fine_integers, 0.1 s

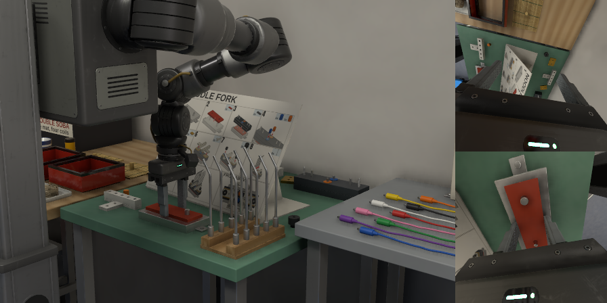R 333 -1 34, 0 0 -100, -100 -1 0, 49. L 610 291 360, 0 0 -100, 100 0 0, 110. Base. Camera -731 -1096 549, 73 64 -24, 66 -76 0
33280,-106,3440,22317,-22102,70,4907,61001,29079,36037,22229,22182,46,11000,0,0,0

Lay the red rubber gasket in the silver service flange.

33295,-95,3426,22312,-22100,66,6407,61008,29052,36046,22231,22183,50,11000,-2,-1,0
